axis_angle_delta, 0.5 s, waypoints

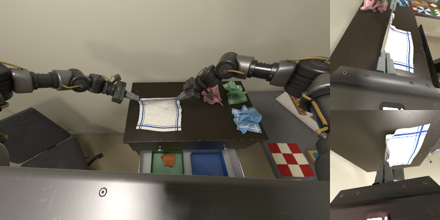R 558 -61 505, 7 56 -83, -100 -1 -9, 2. L 554 181 496, 7 -81 -57, -100 -3 -9, 2. Base. Camera 120 3 1053, 54 2 -84, 4 -100 0

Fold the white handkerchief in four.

right position: -5.5 -0.1 -0.7; rotation: -0.40 -0.92 -0.02 3.2; gripper: 0.0
left position: -5.6 0.0 -0.7; rotation: 0.67 -0.74 0.07 2.6; gripper: 0.0
base: 0.0 0.0 0.0
